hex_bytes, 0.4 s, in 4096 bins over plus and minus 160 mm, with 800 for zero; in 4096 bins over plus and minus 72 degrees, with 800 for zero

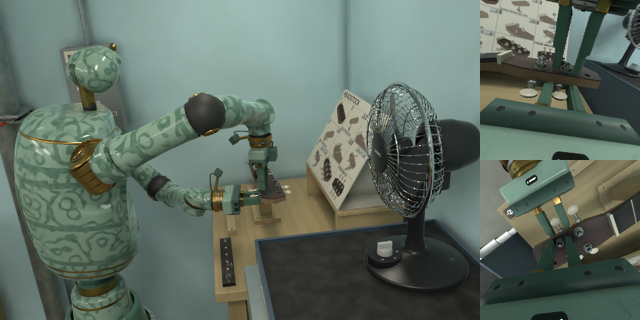R 23 519 1237, 0 100 -1, 27 1 96, 21. L 24 562 1240, 100 -2 -7, -7 1 -100, 24. Base. Camera 735, -3 33 94, 100 9 0

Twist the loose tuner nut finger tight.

8007FD7FD7F68035D7FF2800800800800800800FF1800800800
